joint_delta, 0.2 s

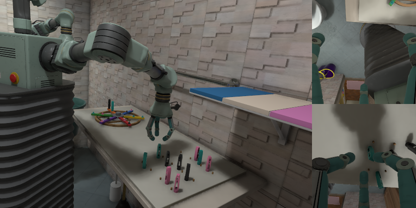R joints 66 125 -89 114 -107 80 -67, 118 -619 942, 0 0 -100, -85 -52 0, 39, tips 0 -27 146, 24 14 147, -24 14 146. L joints 107 20 -68 120 -110 132 -31, 326 53 1166, 0 0 -100, 0 -100 0, 142, tips 0 82 147, 71 -41 147, -71 -41 147. Torso joints 384. Base. Camera -642 -867 1279, 91 33 -25, 36 -93 10

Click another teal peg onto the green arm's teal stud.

R504501471477505474463500t500500500i500500500m499500500 L502500500498501501498500 T499 B500500500
